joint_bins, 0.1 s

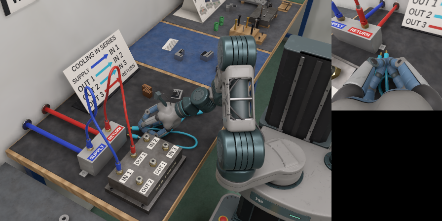R joints 40 107 35 134 -54 -1 60, 83 -497 893, 33 -75 -58, -81 9 -58, 0, tips 0 -6 159, 9 0 160, 0 12 153, -14 0 154. Torso joints 582. Base. Camera 836 31 1833, -63 -36 -69, -50 87 0

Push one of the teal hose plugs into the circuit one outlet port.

128 128 121 129 128 131 132 0 128 126 130 130 128 132 128 130 132 125 128 131 128 128 128 128
